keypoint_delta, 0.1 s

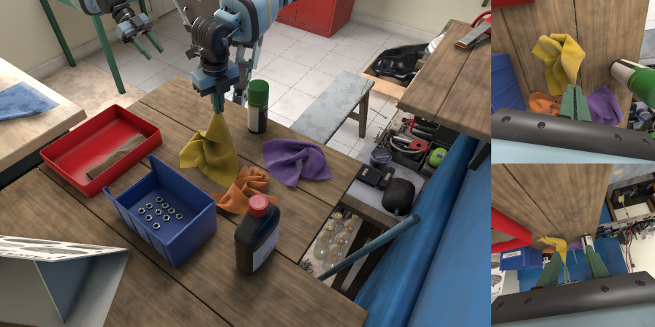R -313 580 1007, 62 62 -48, 61 0 79, 43. L -79 571 702, 0 100 0, 83 0 55, 2. Base. Camera 750, -1 75 66, 100 1 0

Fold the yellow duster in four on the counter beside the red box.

R500500500 L490465512495499501504500504 B500500500
